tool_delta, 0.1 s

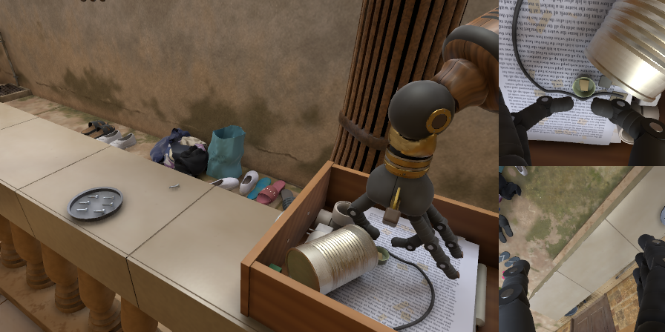R -418 68 1003, 0 100 0, 23 0 -97, 126, tips 0 -75 145, 23 74 147, 0 74 147, -23 74 147. L 234 388 393, 4 100 0, -84 3 55, 18, tips 0 19 129, 23 -100 132, 0 -17 130, -23 -101 130. Camera 483, 1 53 85, 100 -2 0

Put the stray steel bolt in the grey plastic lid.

R500500500 L492504486489493491499t500500500i500497497m500500500r500500500
